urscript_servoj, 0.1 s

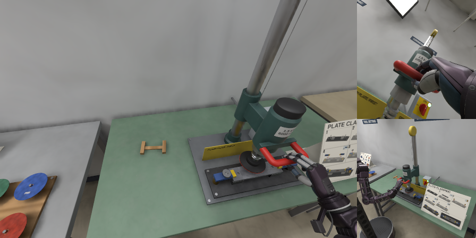R joints -19 14 57 109 118 -60 -71, 345 -388 237, 86 29 -43, 43 5 90, 9, tips 14 38 100, 21 62 106, 5 57 106, -9 36 47, -18 35 42. Torso joints 805. Base. Camera 131 -7 669, 72 -6 -69, -8 -100 0
servoj([-0.3278, 0.2460, 0.9926, 1.8946, 2.0564, -1.0491, -1.2340])
rq_move(228)
set_thumb([0.014, 0.038, 0.100])
set_index([0.021, 0.062, 0.106])
set_middle([0.005, 0.057, 0.106])
set_ring([-0.009, 0.036, 0.047])
set_little([-0.018, 0.035, 0.042])
set_torso([0.805])
set_base([0.000, 0.000, 0.0000])

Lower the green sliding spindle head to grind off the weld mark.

servoj([-0.3279, 0.2489, 0.9906, 1.8779, 2.0609, -1.0632, -1.2390])
rq_move(255)
set_thumb([0.015, 0.053, 0.093])
set_index([0.018, 0.039, 0.099])
set_middle([0.004, 0.041, 0.099])
set_ring([-0.009, 0.037, 0.047])
set_base([0.000, 0.000, 0.0003])
